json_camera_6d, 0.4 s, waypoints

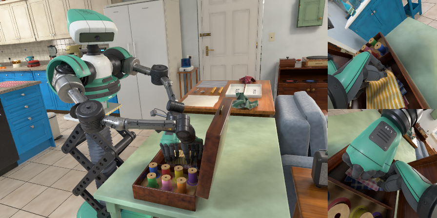R 104 208 941, 8 95 31, 36 -32 88, 0, tips 15 36 126, 22 50 126, 4 50 127, -12 47 122, -28 49 110. L 19 208 972, 10 94 31, 36 -33 87, 0, tips 14 -37 126, 21 -51 126, 3 -50 127, -13 -47 122, -27 -49 110. Base. Camera 564, -9 -94 -32
{"right": {"position": [0.104, 0.208, 0.941], "rotation": [-0.930, -0.043, 0.365, 0.359, -0.318, 0.878], "gripper": 0.000, "thumb": [0.015, 0.036, 0.126], "index": [0.022, 0.050, 0.126], "middle": [0.004, 0.050, 0.127], "ring": [-0.012, 0.047, 0.122], "little": [-0.028, 0.049, 0.110]}, "left": {"position": [0.019, 0.208, 0.972], "rotation": [-0.927, -0.023, 0.374, 0.360, -0.326, 0.874], "gripper": 0.000, "thumb": [0.014, -0.037, 0.126], "index": [0.021, -0.051, 0.126], "middle": [0.003, -0.050, 0.127], "ring": [-0.013, -0.047, 0.122], "little": [-0.027, -0.049, 0.110]}, "base": [0.000, 0.000, 0.000]}

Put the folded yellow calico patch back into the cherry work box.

{"right": {"position": [0.103, 0.208, 0.941], "rotation": [-0.930, -0.038, 0.364, 0.357, -0.322, 0.877], "gripper": 0.021, "thumb": [0.015, 0.029, 0.124], "index": [0.021, 0.067, 0.126], "middle": [0.004, 0.065, 0.125], "ring": [-0.013, 0.061, 0.120], "little": [-0.028, 0.063, 0.109]}, "left": {"position": [0.018, 0.208, 0.972], "rotation": [-0.927, -0.022, 0.373, 0.360, -0.326, 0.874], "gripper": 0.021, "thumb": [0.015, -0.029, 0.124], "index": [0.021, -0.066, 0.126], "middle": [0.004, -0.065, 0.125], "ring": [-0.012, -0.061, 0.121], "little": [-0.028, -0.066, 0.110]}, "base": [0.000, 0.000, 0.000]}
